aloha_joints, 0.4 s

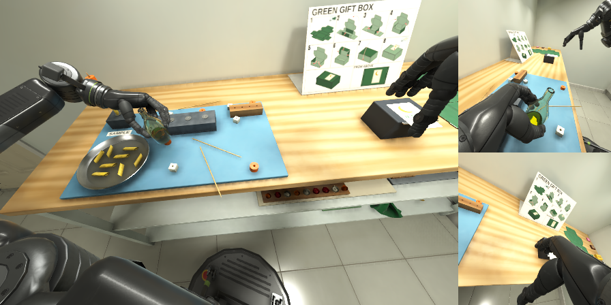R joints 122 48 -74 114 -97 98 -116, 470 -178 214, 0 0 -100, 100 0 0, 96, tips 15 -12 123, 21 106 124, 4 106 125, -13 107 122, -28 104 102. L joints 87 94 -72 102 148 -72 -19, 376 345 111, -31 -63 -71, -83 54 -12, 41, tips 15 -18 124, 24 -72 126, 6 -74 125, -10 -42 56, -22 -41 51. Torso joints 181. Base. Head 20 43. Camera 152 30 395, 56 25 -79, 34 -94 -6
[1.526, 1.644, -1.256, 1.772, 2.582, -1.254, -0.334, 0.42, 0.015, -0.018, 0.124, 0.024, -0.072, 0.126, 0.006, -0.074, 0.125, -0.010, -0.042, 0.056, -0.022, -0.041, 0.051, 2.136, 0.841, -1.299, 1.988, -1.686, 1.716, -2.025, 1.00, 0.015, -0.012, 0.123, 0.021, 0.106, 0.124, 0.004, 0.106, 0.125, -0.013, 0.107, 0.122, -0.028, 0.104, 0.102, 0.181, 0.000, 0.000, 0.000, 0.349, 0.750]

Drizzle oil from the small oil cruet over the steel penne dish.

[1.573, 1.564, -1.185, 1.641, 2.479, -1.479, -0.538, 0.27, 0.017, -0.040, 0.119, 0.023, -0.061, 0.123, 0.005, -0.063, 0.122, -0.010, -0.043, 0.056, -0.021, -0.042, 0.051, 2.136, 0.841, -1.299, 1.988, -1.686, 1.716, -2.025, 1.00, 0.015, -0.012, 0.123, 0.021, 0.106, 0.124, 0.004, 0.106, 0.125, -0.013, 0.107, 0.122, -0.028, 0.104, 0.102, 0.181, 0.000, 0.000, 0.000, 0.349, 0.750]
